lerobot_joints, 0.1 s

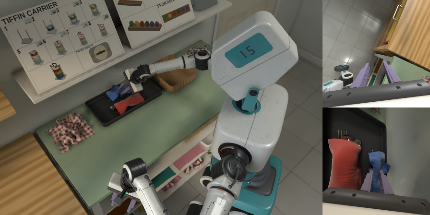R joints 82 22 -93 57 -121 52 -15, 753 -185 812, 61 -1 -79, 69 -47 54, 22. L joints 113 92 -98 126 85 -95 -48, 367 432 926, 22 12 -97, 96 15 24, 51. Torso joints 286. Base. Camera 51 764 1942, 29 -61 -74, -90 -43 0
{"right_j1.pos": 81.5, "right_j2.pos": 21.7, "right_j3.pos": -92.6, "right_j4.pos": 56.6, "right_j5.pos": -120.7, "right_j6.pos": 52.3, "right_j7.pos": -14.9, "right_grip.pos": 17, "left_j1.pos": 112.7, "left_j2.pos": 92.2, "left_j3.pos": -98.4, "left_j4.pos": 126.3, "left_j5.pos": 84.7, "left_j6.pos": -95.4, "left_j7.pos": -47.6, "left_grip.pos": 40, "t1.pos": 286.5, "forward.pos": 0.0, "left.pos": 0.0, "turn_left.pos": 0.0}

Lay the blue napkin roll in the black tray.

{"right_j1.pos": 81.6, "right_j2.pos": 21.3, "right_j3.pos": -92.3, "right_j4.pos": 55.1, "right_j5.pos": -119.6, "right_j6.pos": 52.4, "right_j7.pos": -16.4, "right_grip.pos": 23, "left_j1.pos": 112.7, "left_j2.pos": 92.1, "left_j3.pos": -98.4, "left_j4.pos": 126.3, "left_j5.pos": 84.7, "left_j6.pos": -95.4, "left_j7.pos": -47.6, "left_grip.pos": 40, "t1.pos": 286.6, "forward.pos": 0.0, "left.pos": 0.0, "turn_left.pos": 0.0}
